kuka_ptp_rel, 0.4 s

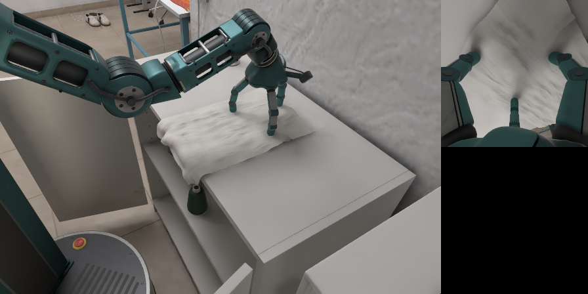R joints -41 43 68 11 -73 163, 507 396 814, -1 0 -100, -53 -85 1, 130, tips 0 -73 152, 63 36 152, -64 37 152. Torso joints 575. Camera 570 -262 1287, -19 72 -67, 97 26 1

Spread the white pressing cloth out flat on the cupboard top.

PTP_REL {A1 -0.12, A2 5.94, A3 -12.12, A4 0.41, A5 6.08, A6 -1.21}
GRIP(130.0)
SET_thumb({thumb_x 0.0, thumb_y -1.2, thumb_z 0.8})
SET_index({index_x 0.4, index_y -0.4, index_z 1.0})
